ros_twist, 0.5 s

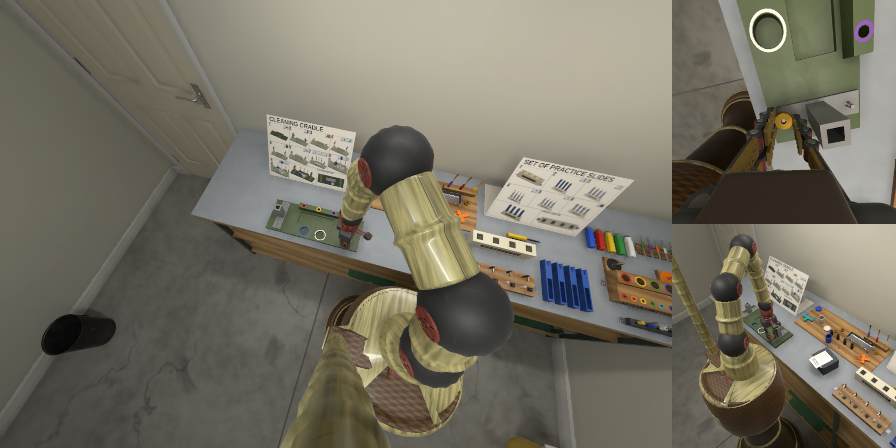R 355 264 54, 0 0 -100, 99 -14 0, 25. Base. Camera 32 213 1015, 37 12 -92, 31 -95 0

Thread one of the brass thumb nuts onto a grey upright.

twist: {linear: {x: -0.002, y: 0.000, z: 0.000}, angular: {x: -0.01, y: 0.01, z: -2.07}}
gripper: {position: 0.017}
cmd_vel: {linear: {x: 0.000, y: 0.000}, angular: {z: 0.000}}
